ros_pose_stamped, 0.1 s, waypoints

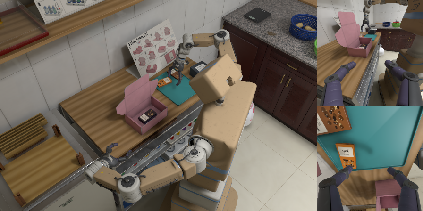R 412 -425 94, 16 27 -95, -84 55 1, 86, tips 0 -52 146, 0 51 147. L 421 243 167, -10 -95 -31, -99 10 0, 70, tips 0 44 146, 0 -43 147. Base. Camera -117 958 1484, 28 -60 -75, -91 -42 0
right_pose: {position: {x: 0.4125, y: -0.4246, z: 0.0938}, orientation: {x: -0.468, y: 0.869, z: 0.082, w: 0.138}}
right_gripper: {position: 0.0855}
right_thumb: {thumb_x: 0.0000, thumb_y: -0.0515, thumb_z: 0.1461}
right_index: {index_x: 0.0000, index_y: 0.0506, index_z: 0.1466}
left_pose: {position: {x: 0.4206, y: 0.2431, z: 0.1670}, orientation: {x: 0.542, y: -0.600, z: 0.394, w: 0.438}}
left_gripper: {position: 0.0703}
left_thumb: {thumb_x: 0.0000, thumb_y: 0.0439, thumb_z: 0.1465}
left_index: {index_x: 0.0000, index_y: -0.0430, index_z: 0.1467}
base: {forward: 0.0000, left: 0.0000, turn_left: 0.000}

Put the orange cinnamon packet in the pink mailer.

right_pose: {position: {x: 0.4942, y: -0.4541, z: 0.0750}, orientation: {x: -0.455, y: 0.877, z: 0.072, w: 0.137}}
right_gripper: {position: 0.0860}
right_thumb: {thumb_x: 0.0000, thumb_y: -0.0521, thumb_z: 0.1460}
right_index: {index_x: 0.0000, index_y: 0.0509, index_z: 0.1466}
left_pose: {position: {x: 0.4215, y: 0.2439, z: 0.1667}, orientation: {x: 0.542, y: -0.599, z: 0.394, w: 0.438}}
left_gripper: {position: 0.0710}
left_thumb: {thumb_x: 0.0000, thumb_y: 0.0423, thumb_z: 0.1464}
left_index: {index_x: 0.0000, index_y: -0.0427, index_z: 0.1467}
